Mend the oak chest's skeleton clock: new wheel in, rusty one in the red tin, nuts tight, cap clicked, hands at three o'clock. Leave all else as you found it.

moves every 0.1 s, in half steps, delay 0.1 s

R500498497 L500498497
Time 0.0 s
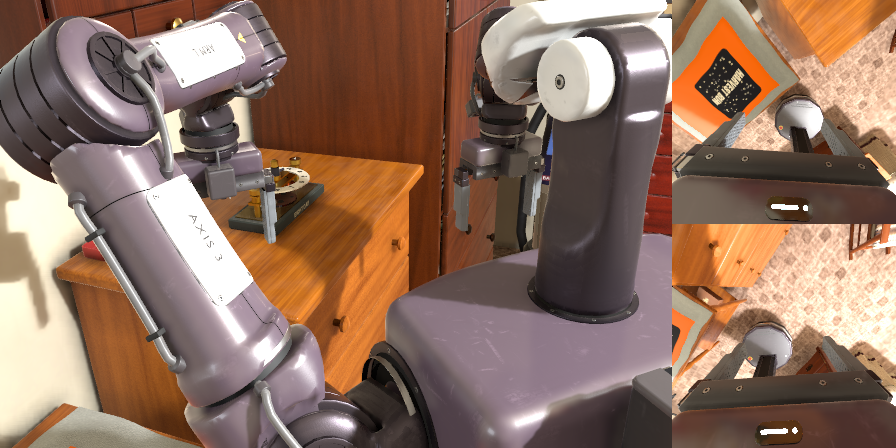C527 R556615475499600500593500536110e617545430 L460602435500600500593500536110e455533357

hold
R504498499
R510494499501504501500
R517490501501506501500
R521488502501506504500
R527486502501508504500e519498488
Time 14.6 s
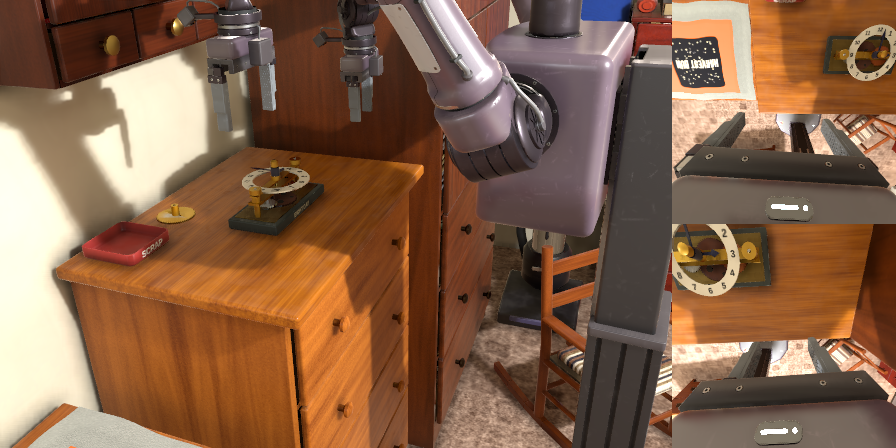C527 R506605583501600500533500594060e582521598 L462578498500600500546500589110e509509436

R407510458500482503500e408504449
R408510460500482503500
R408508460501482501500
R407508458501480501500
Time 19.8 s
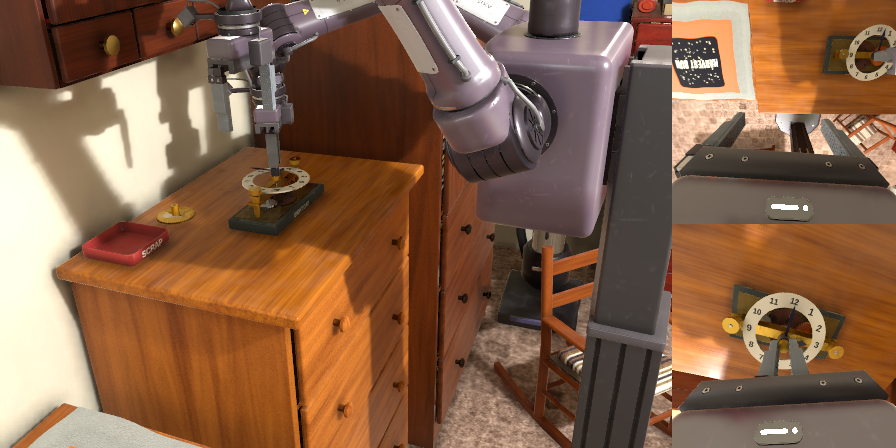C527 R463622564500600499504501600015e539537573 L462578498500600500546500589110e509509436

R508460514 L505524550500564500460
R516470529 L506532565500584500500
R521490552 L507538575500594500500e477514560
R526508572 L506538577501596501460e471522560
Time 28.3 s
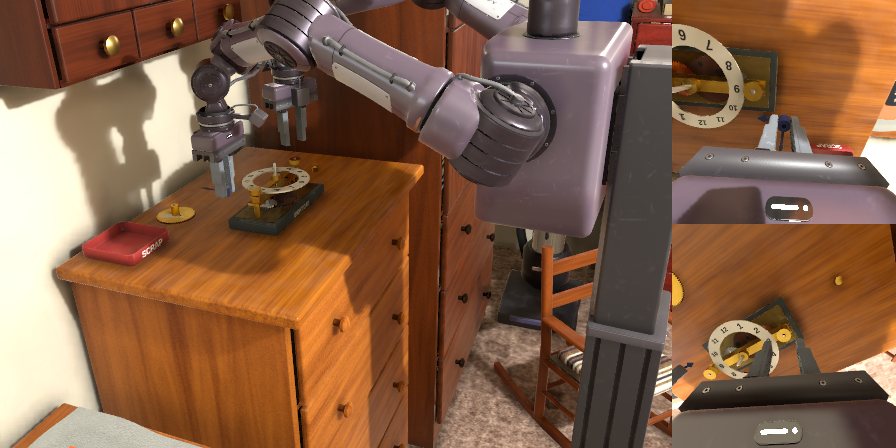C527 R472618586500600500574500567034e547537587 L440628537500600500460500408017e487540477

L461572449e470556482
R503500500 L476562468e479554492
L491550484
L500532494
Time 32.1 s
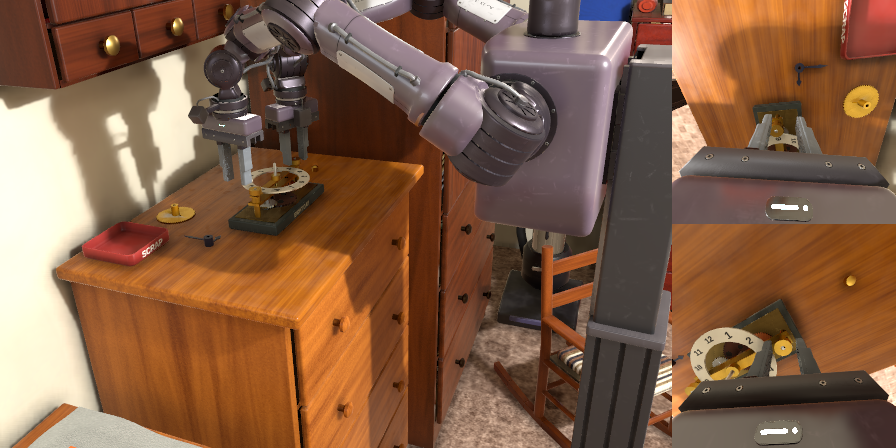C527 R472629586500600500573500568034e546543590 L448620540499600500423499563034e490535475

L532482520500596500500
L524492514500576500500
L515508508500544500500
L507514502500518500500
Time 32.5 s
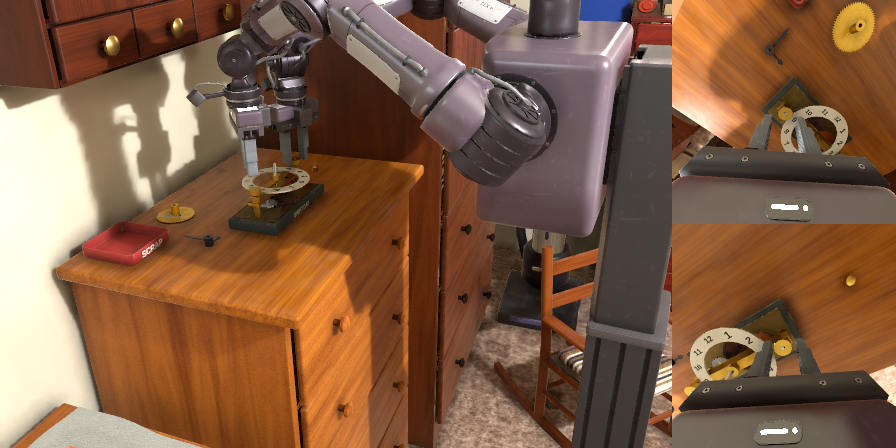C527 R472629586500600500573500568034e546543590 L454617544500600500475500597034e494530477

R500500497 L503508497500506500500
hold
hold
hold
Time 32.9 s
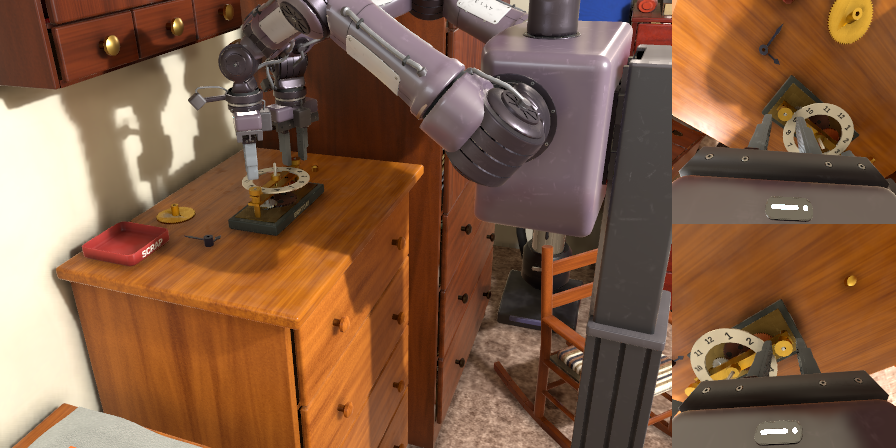C527 R472629586500600500573500568034e546543590 L454619544500600500480500598034e494530478

hold
L501500499
L501500501
hold
hold
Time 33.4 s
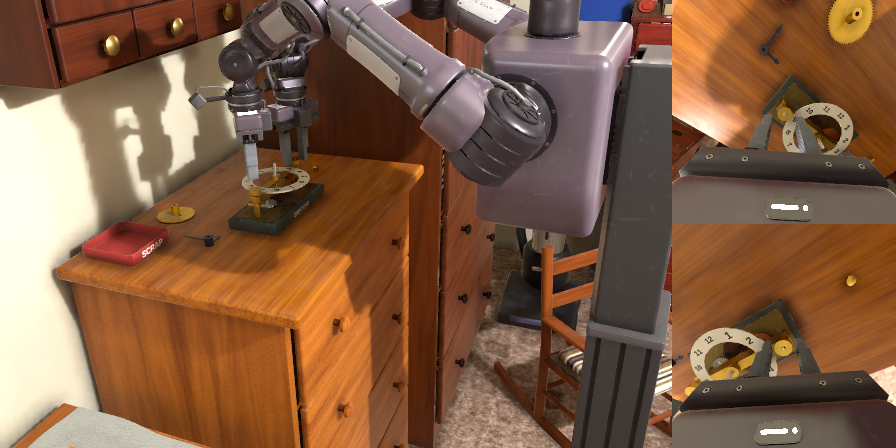C527 R472629586500600500573500568034e546543590 L454619545500600500480500598034e494530478

hold
L503508497
L503520497
L503530497
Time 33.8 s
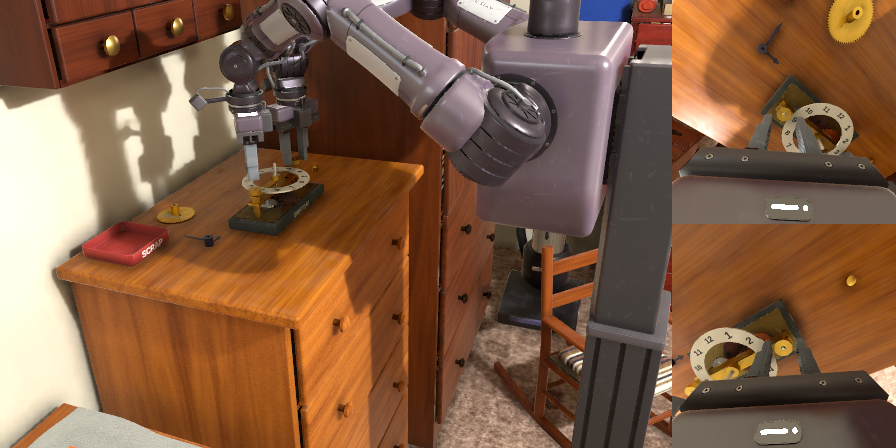C527 R472629586500600500573500568034e546543590 L454621545500600500480500598034e494531478

L503536497500498500500
L503532497
L503524497
hold
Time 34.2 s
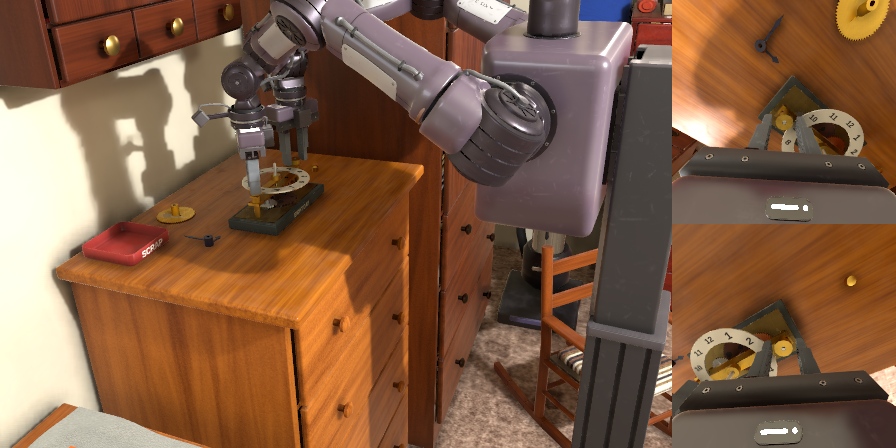C527 R472629586500600500573500568034e546543590 L454628545500600500479500598034e492534479

L503502497
hold
hold
R503498497500500500476 L500498497500500500476
hold
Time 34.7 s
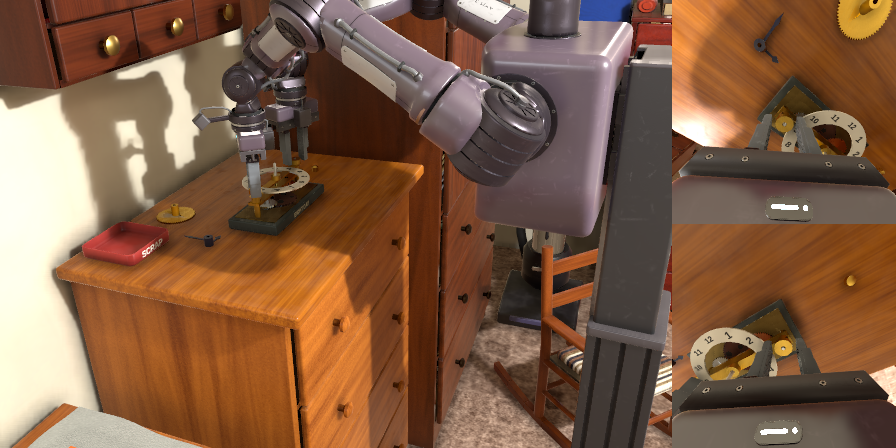C527 R472629586500600500573500568034e546543590 L454629545500600500479500598034e492535479

hold
hold
hold
hold
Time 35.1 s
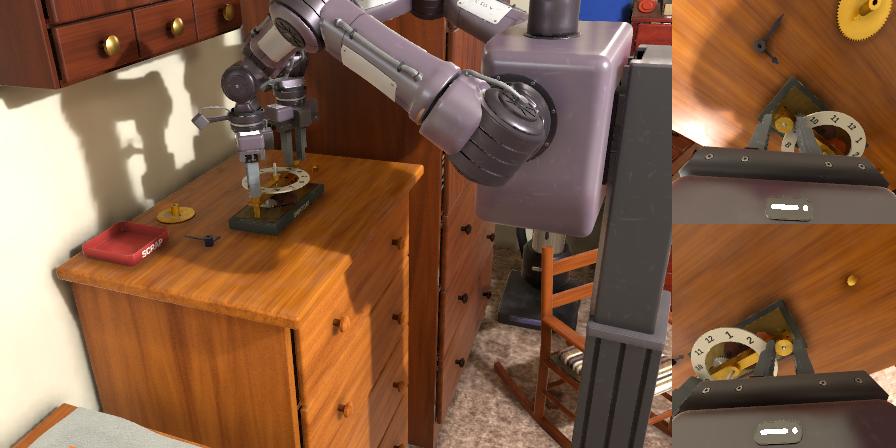C527 R472629586500600500573500569024e546543590 L454629545500600500479500598034e492535479

hold
hold
hold
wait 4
R503500500500492500500 L504498496500492500500
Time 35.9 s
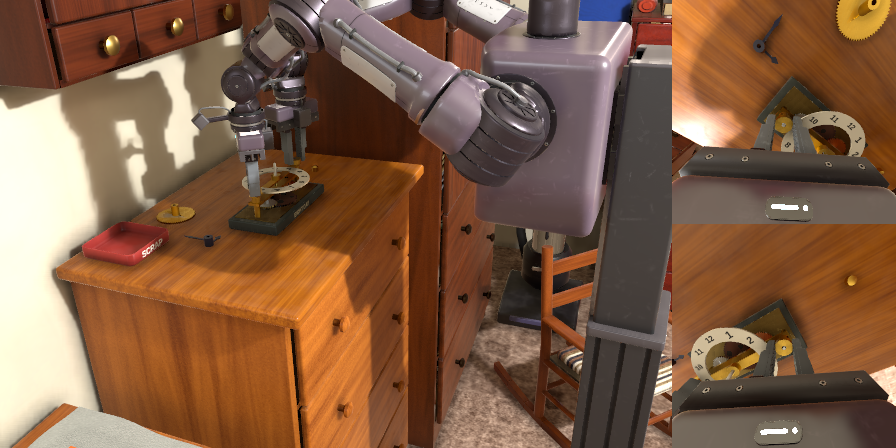C527 R472629586500600500573500569023e546543590 L454629545500600500479500598024e492535479

R503500500500456500500 L503498497500456500500
R503500500501418499500e491486478 L503498497500418500500
R503500500501400499500 L503498497500400500500
R503500500500396500500e493494487 L503498497501396499500
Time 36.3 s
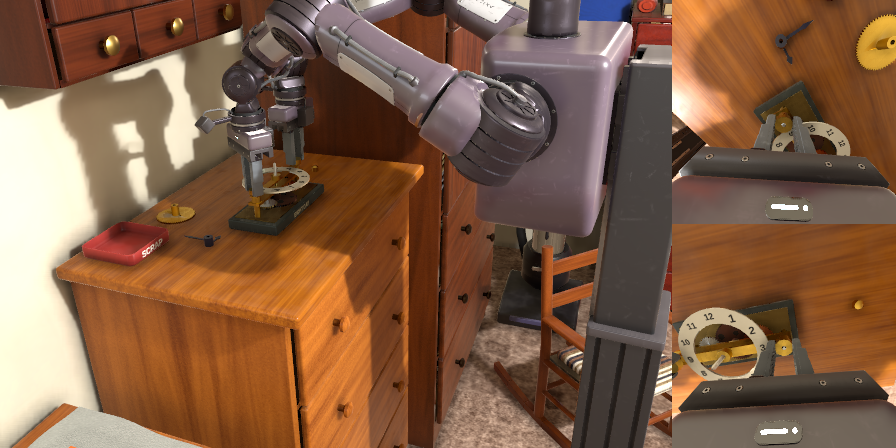C527 R472629586500600500539500592023e546541589 L454629545500600500441500581024e490537479

R503498500501396501500e492504494 L503498497501396499500
R503498500501396501500 L501498499500396500500
R503498500500396500500e493502493 L501498499500396500500
R503498500501396499500e492508497 L501498499500396500500e500514508
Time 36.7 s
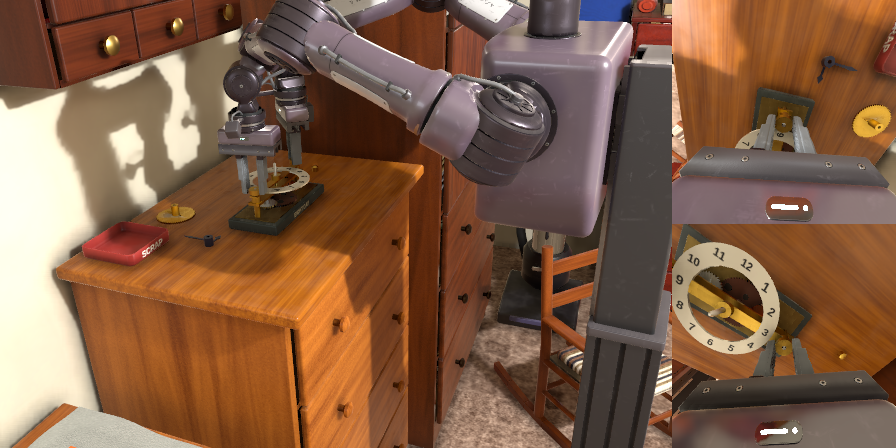C527 R472629586500600500462500592023e547539588 L455629544500600500401500515024e487542477

R503498500500396500500e492508497 L500498500500396500500e504504510
R503498500500398500500e495504494 L500498500500398500500e503504509
R503498500501396501500e495504494 L499498499501396501500e498506507
R503498500501396501500e494506497 L499498499501396501500e501504507
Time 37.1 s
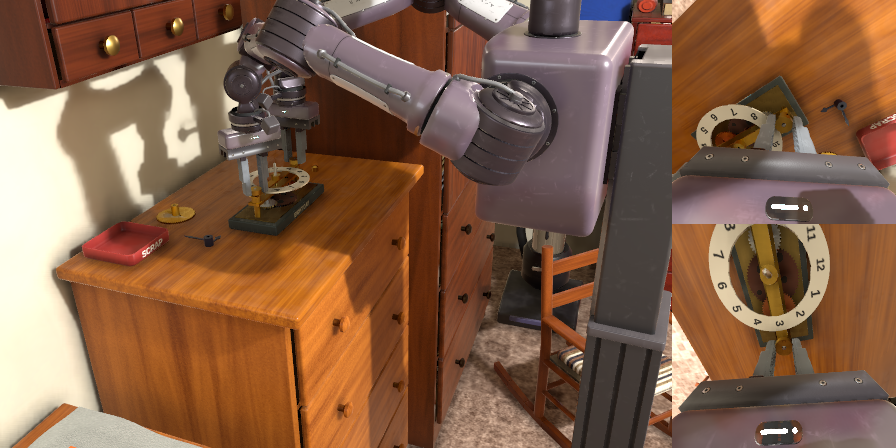C527 R472629586500600500408500539023e546539588 L455629544501600500419500441024e486543477

R503498500501396501500 L499498499500396503500e504502510
R503498500501396501500e495502494 L496498498499396501500e503504509
R503498500503396500500e493508498 L497498497499396501500e503506509
R504498502500398500500e493508498 L497498497500396503500e504502507
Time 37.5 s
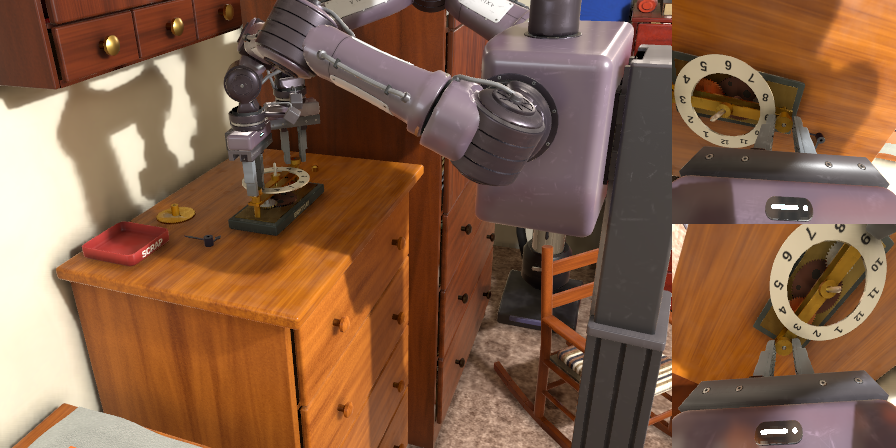C527 R472629586500600500408500462023e546539587 L455629545501600500485500401024e486544477

R503498500500398500500e494504497 L496498496500396503500e504500507
R503498500501396501500e493504496 L496498496499396501500e503504509
R503498500501396501500e494506497 L496498496499396501500e503504509
R503498500501396501500 L497498494499396501500e504502507
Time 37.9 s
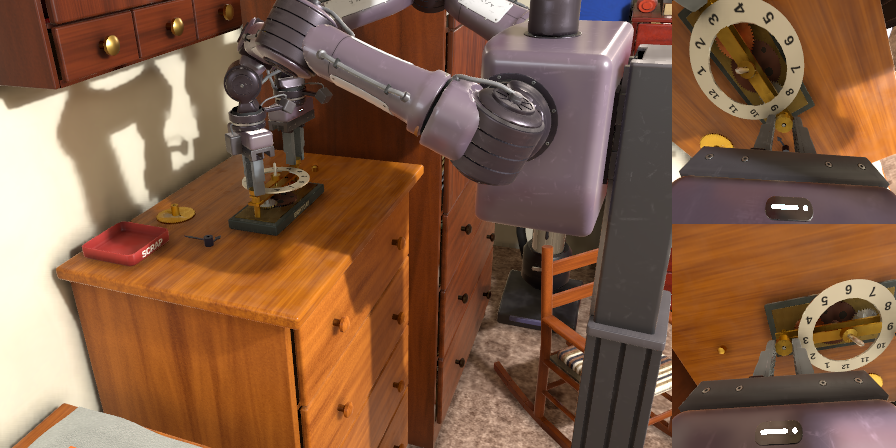C527 R472629586500600500461500408023e546539588 L455628545501600500559500419024e486543477

R503498500500396500500e495502494 L497498494499396501500e503502509
R503498500500396500500e493510498 L497498494499396501500e503504509
R503498500500396500500e493510498 L499498493499396501500e503504509
R503498500501396501500e493506496 L499498493499396501500e503504509
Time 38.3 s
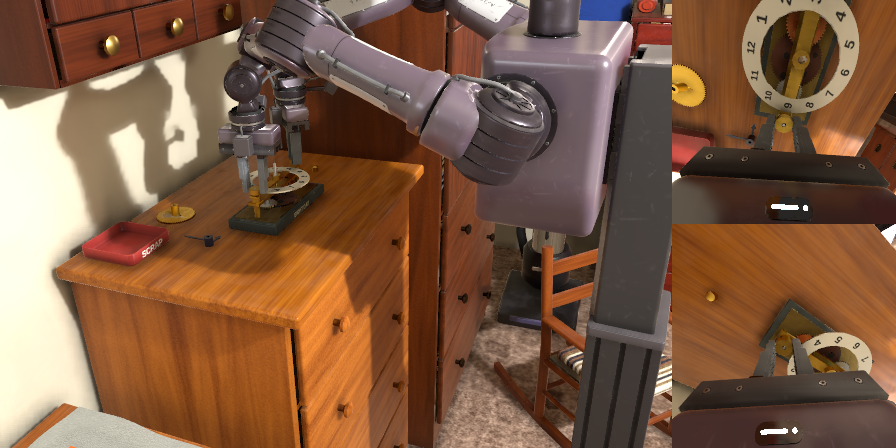C527 R472628586500600500538500408023e546539588 L455628545500600501599500484024e486543477

R503498500501398501500e493504496 L499498493497396500500e504504510
R503498500500398500500e493506496 L500498492497396500500e504502510
R503498500500396500500 L502498493499396501500e503504509
R503498500501402501500 L502498493499404501500e503504509
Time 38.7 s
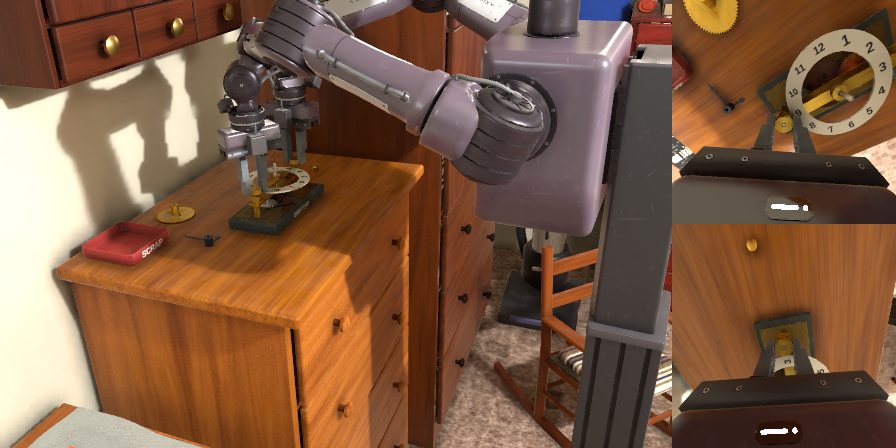C527 R472628586500600499592500461023e547539588 L454628545500600500581500559024e486543477

R503498500503440500500 L502498493500440500500
R503498500503480500500
hold
L503498494499500499500
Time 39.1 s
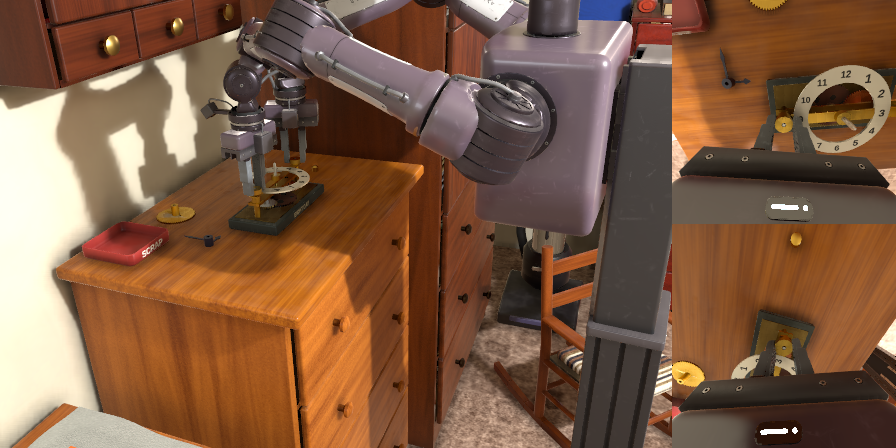C527 R472628586500600500600500497023e547536586 L454628545500600501554500584024e485544477

hold
hold
R503498500500500500510 L503498494499502501510
R503498500500500500509 L503498494499502501508
hold
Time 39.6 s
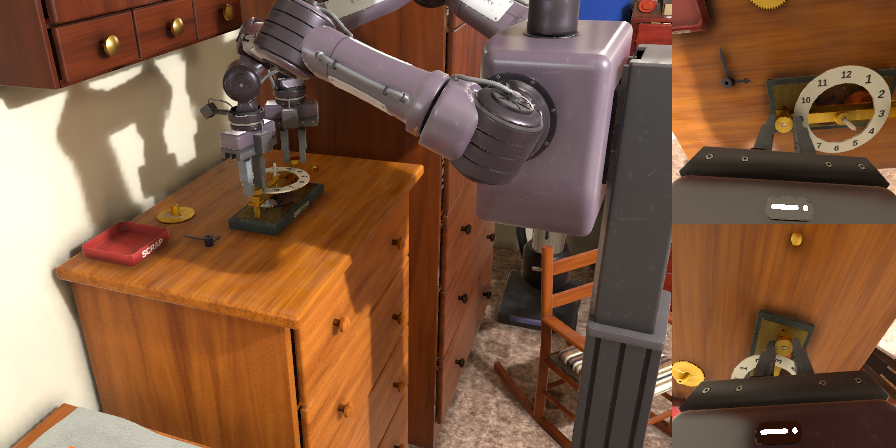C527 R472628586500600499600500498023e547536586 L454628545500600500554500584024e486544477

hold
hold
L503500497500500500500
R503500497501508501500 L503500497500508500500
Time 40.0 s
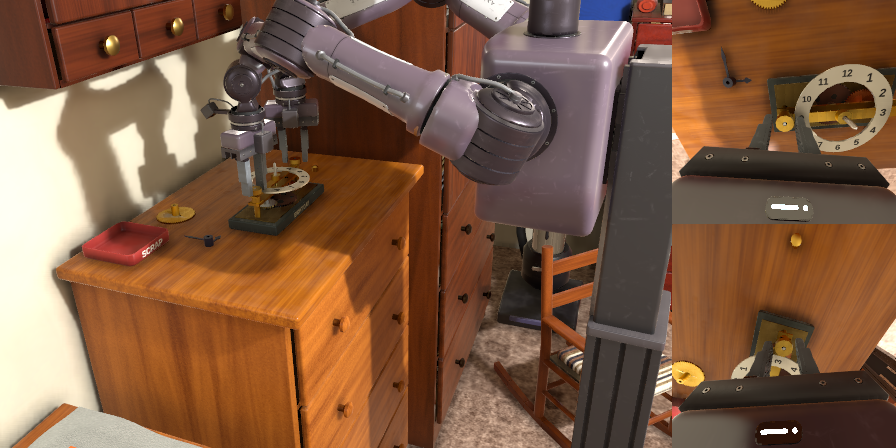C527 R472628586500600500600500497032e547536586 L454628545500600500554500584032e486544477

R503498497501544501500 L502500496500544500500
R503498497500582500500 L503498497500582500500e514484512
R503498497500600500500 L504498499500600500500
R503498500500604500500 L501498499500604500500
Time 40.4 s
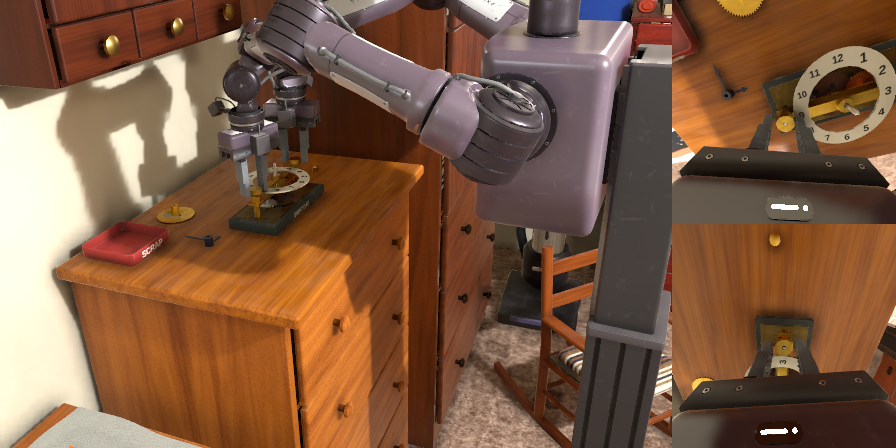C527 R472628586500600500594500466032e547538588 L454628545500600500578500563032e487541478

R503500500500604500500 L501498499500604500500
R501500499500604500500 L503498497500604500500e504502507
R503498497500604500500e492514497 L503498497500604500500e497512506
R503498497500602500500e493502493 L502500496501602499500e497512506
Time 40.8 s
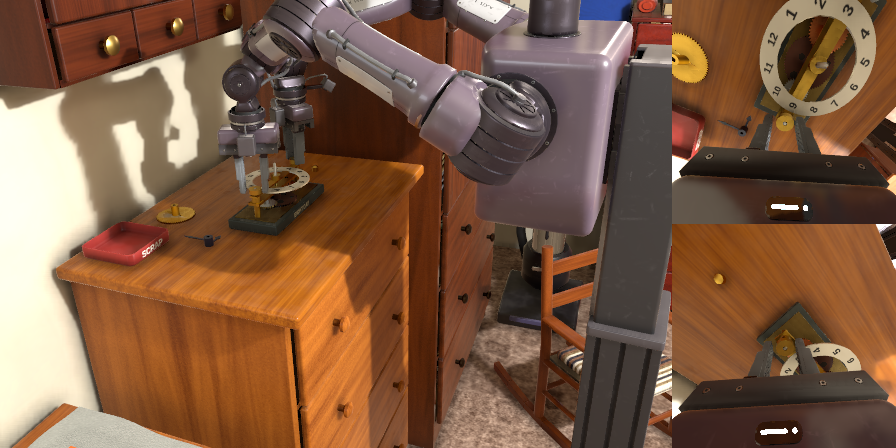C527 R472628586500600500542500409032e546544590 L454628545500600500599500489032e489538478

R502498496500602500500e493500493 L502498496500602500500e503506509
R503498494500604500500e492506494 L503498497500604500500e503504509
R503498497500604500500e492504494 L503498497500604500500e503504506
R503500500500604500500e493506496 L501500499500604500500e501506507
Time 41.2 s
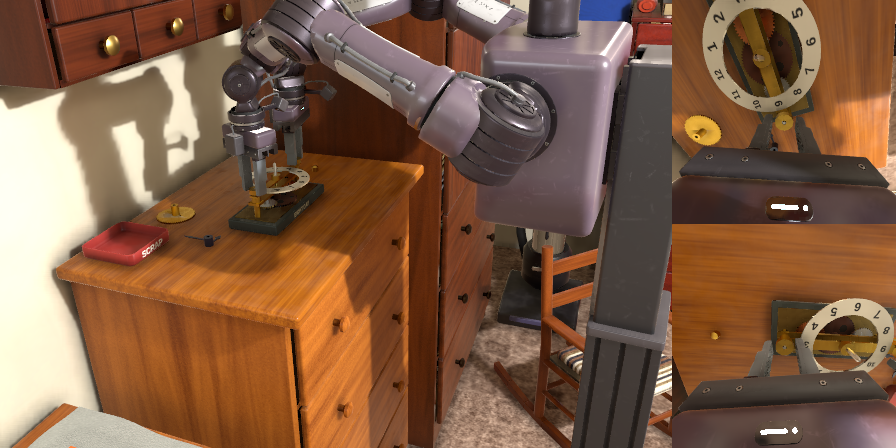C527 R472628586500600500466500406032e546543590 L454628545500600500562500422032e489539478

R503500497500604500500e492506494 L501500499500604500500e503504509
R503498497500604500500e493504493 L503500497500602500500e501504507
R504498499501604499500e493504493 L503498497500604500500e501508507
R503498497500602500500e493504493 L502498496500604500500e500508506
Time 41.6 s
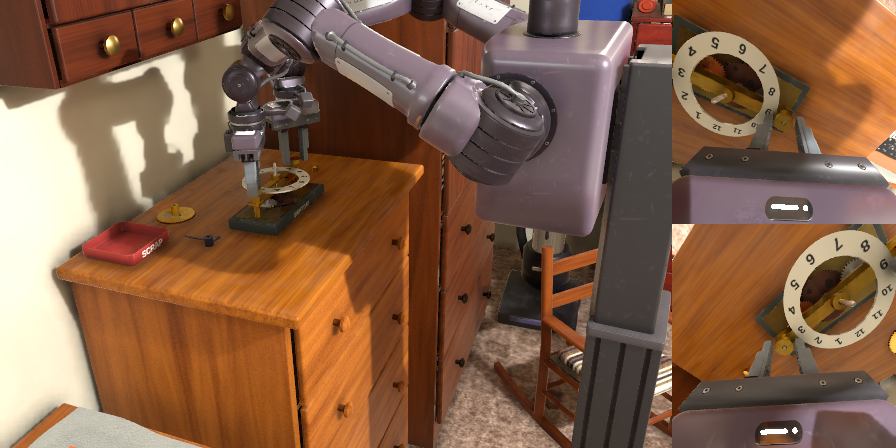C527 R472628586500600500409500458032e546543590 L454628545500600500489500401032e489538478

R503498497500602500500e493504493 L502498496501602499500e500508506
R501498499500604500500e492506494 L501498499501604499500e501504507
R503500497500604500500e492504494 L501498499501604501500e503504509
R503500497500604500500 L503500497501604501500e500506508
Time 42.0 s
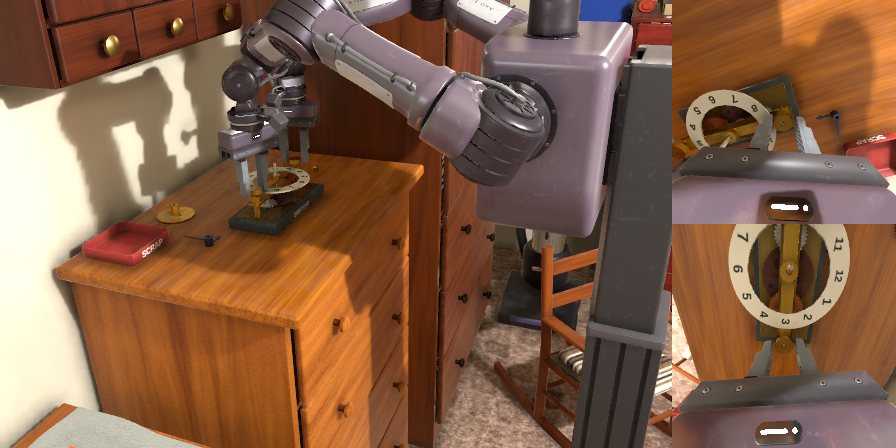C527 R472628586500600500406500534032e546543590 L454628545501600500422500437032e489538478

R503498497500604500500e492506494 L503500497500604500500e500506508
R504498499500604500500e492502491 L503498497500604500500e501502507
R503498497501604499500e492502491 L503498497500602500500e503506509
R503498497500596500500e492502491 L502498496500596500500e500510508
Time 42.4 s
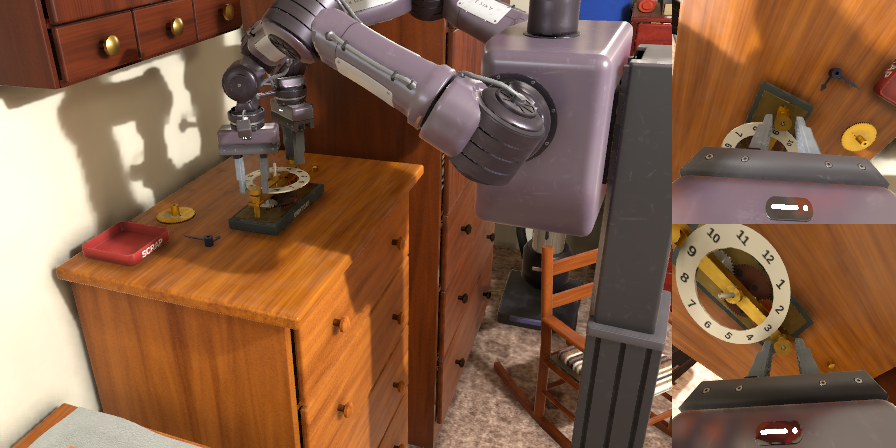C527 R472628586500600500458500591032e546543591 L454628545500600500401500511032e489538478

R501498499500560500500 L503500497500560500500
R503500500500522500500 L503500497500522500500
R503500497
hold
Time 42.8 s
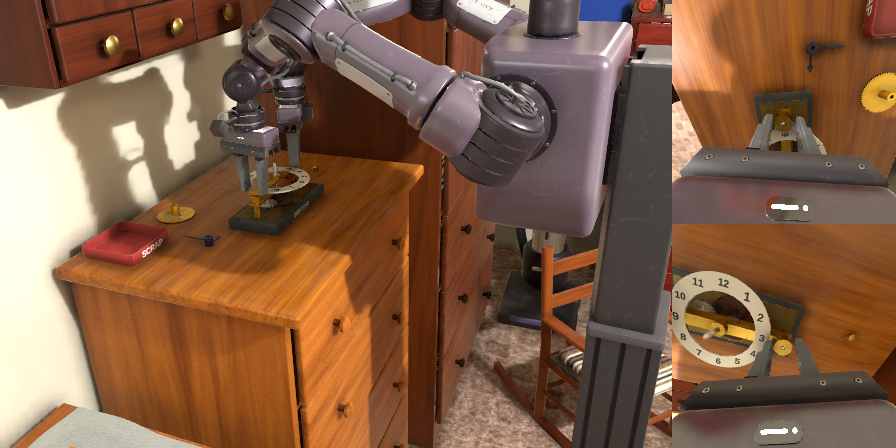C527 R472628586500600500503500600032e546543590 L454628545500600500416500555032e489538478

hold
hold
R503498497
hold
R503498497
hold
hold
R503498497500500500478 L503498497500500500478
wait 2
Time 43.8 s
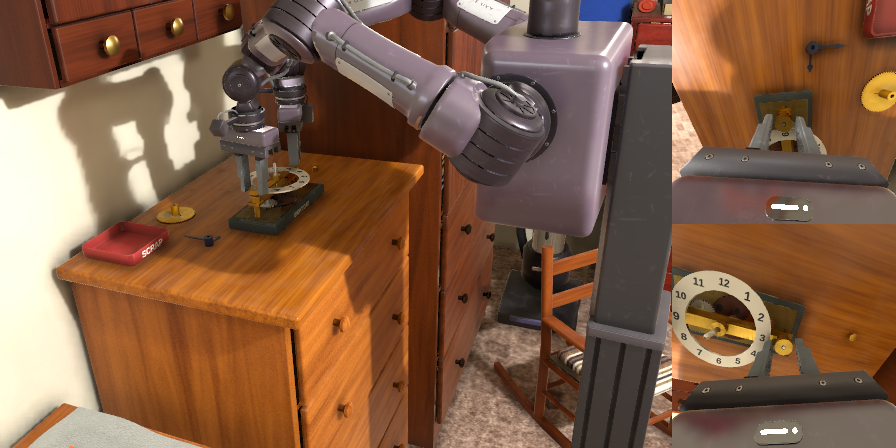C527 R472628586500600500503500600032e546543590 L454628545500600500416500555032e489538478

L500500497
hold
hold
hold
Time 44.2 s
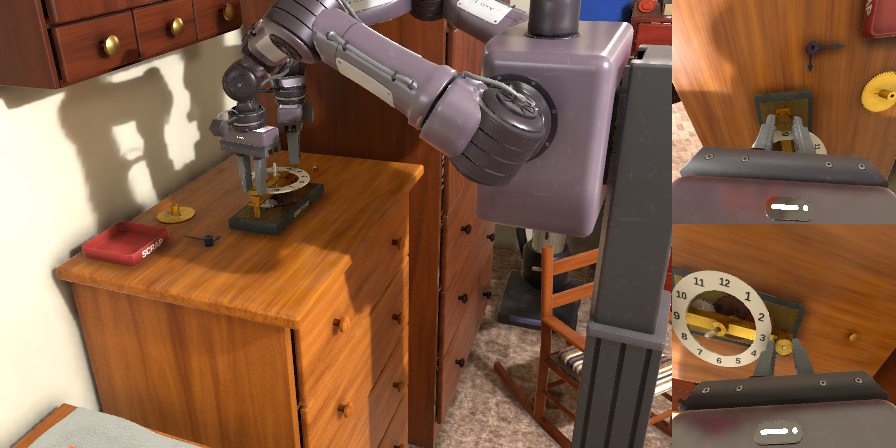C527 R472628586500600500503500600023e546543590 L454628545500600500416500555024e489538478

hold
R501498499500476500500 L500500497500476500500
R501498499500434500500 L500500497500434500500
R501500499500406500500e496482481 L500500497500406500500
R501500499500398500500 L500500497500396500500
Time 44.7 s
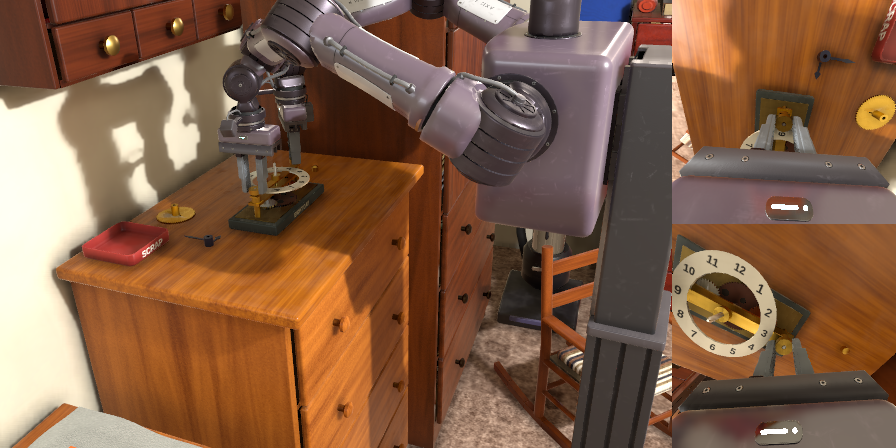C527 R472628586500600500471500596023e546542589 L455628545500600500403500526024e488540478

R501500499501396501500e495492488 L500500497500394500500e493520504
R501500499501396501500 L500500497500396500500e498508504
R503500497500398500500e495502494 L500500497500396500500e500508506
R503500497500398500500e493510498 L500500497501396501500e500506506
